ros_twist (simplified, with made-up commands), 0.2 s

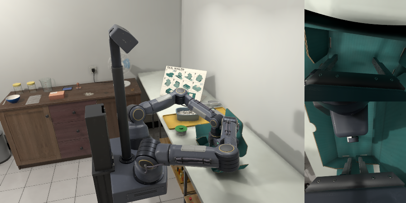R 514 -111 75, 1 0 -100, 100 -2 1, 21. L 519 20 15, 1 0 -100, -1 -100 0, 110. Base. Camera -96 -1046 935, 19 88 -43, 97 -23 -4

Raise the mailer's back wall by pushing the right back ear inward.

right_twist: {linear: {x: -0.003, y: 0.002, z: -0.018}, angular: {x: 0.00, y: 0.00, z: 0.00}}
right_gripper: {position: 0.015}
left_twist: {linear: {x: 0.000, y: 0.000, z: 0.000}, angular: {x: 0.00, y: 0.00, z: 0.00}}
left_gripper: {position: 0.110}
cmd_vel: {linear: {x: 0.000, y: 0.000}, angular: {z: 0.00}}
